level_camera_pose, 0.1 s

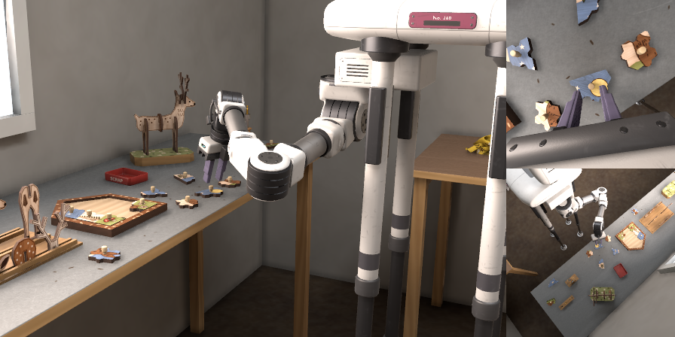R -106 480 1745, -21 94 25, 77 0 64, 30. Base. Camera 1385, 0 25 97, 100 -1 0
R473620686479594525577500564030 B500500500

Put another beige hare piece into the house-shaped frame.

R473624688
